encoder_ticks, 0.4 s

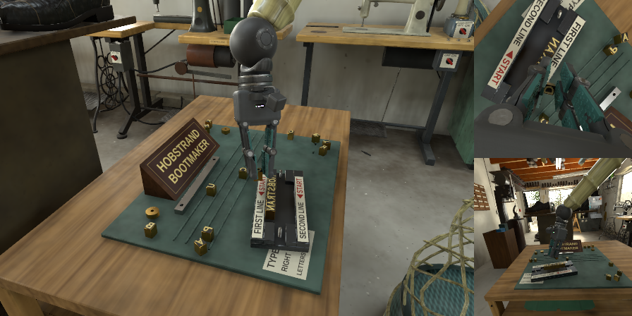R joints 125 -1 41 95 -21 -38 110, 678 197 98, -14 31 -94, 92 40 0, 17. Torso joints 499. Base. Camera 585 729 432, 22 -84 -50, -97 -25 0
3466,2042,2518,3134,1808,1617,3300,17,499,0,0,2048

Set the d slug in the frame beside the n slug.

3510,1932,2509,3150,1884,1733,3482,11,499,0,0,2048
